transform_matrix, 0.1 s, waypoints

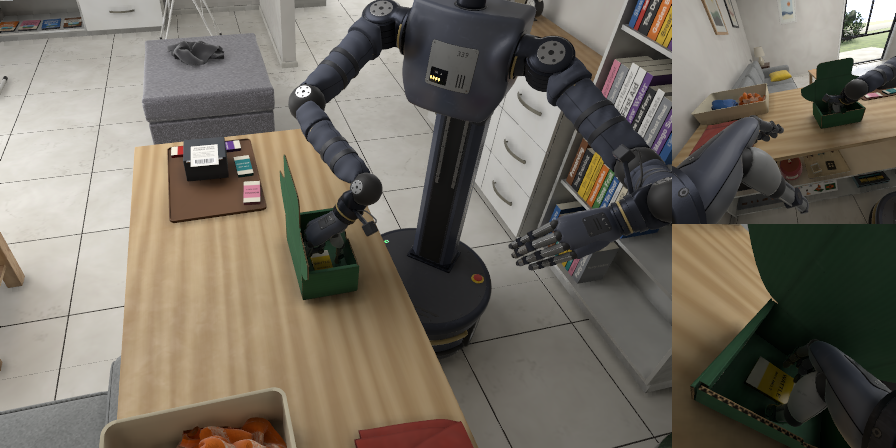R 618 -81 20, 0 1 -100, 70 -72 -1, 42, tips 15 8 124, 16 85 126, 6 45 69, -10 41 61, -22 40 54. L 562 361 264, -18 -47 -86, -81 57 -14, 96, tips 15 12 123, 21 -106 124, 4 -106 125, -13 -107 122, -28 -104 102. Base. Camera 1366 372 927, -65 -36 -67, -51 86 3
right matrix: 0.716 0.698 -0.004 0.618 0.698 -0.716 0.005 -0.081 0.001 -0.006 -1.000 0.020; gripper: 0.042; thumb: 0.015 0.008 0.124; index: 0.016 0.085 0.126; middle: 0.006 0.045 0.069; ring: -0.010 0.041 0.061; little: -0.022 0.040 0.054
left matrix: -0.561 -0.808 -0.179 0.562 -0.672 0.571 -0.472 0.361 0.484 -0.145 -0.863 0.264; gripper: 0.096; thumb: 0.015 0.012 0.123; index: 0.021 -0.106 0.124; middle: 0.004 -0.106 0.125; ring: -0.013 -0.107 0.122; little: -0.028 -0.104 0.102
base: 0.000 0.000 0.000

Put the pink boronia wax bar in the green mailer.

right matrix: 0.710 0.705 0.002 0.618 0.705 -0.710 -0.001 -0.081 0.001 0.003 -1.000 0.022; gripper: 0.043; index: 0.015 0.085 0.126; middle: 0.006 0.044 0.074; ring: -0.010 0.041 0.063; little: -0.021 0.039 0.056
left matrix: -0.561 -0.808 -0.179 0.561 -0.672 0.571 -0.472 0.362 0.484 -0.145 -0.863 0.264
